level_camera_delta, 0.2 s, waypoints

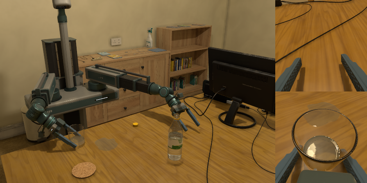R -308 649 1029, 76 65 -2, -3 0 -100, 80. L 274 621 1111, 49 53 -69, -82 0 -57, 80. Camera 671, 0 36 93, 100 1 0

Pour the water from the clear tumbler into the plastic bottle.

R510499500500500500500 L500500500500500500500
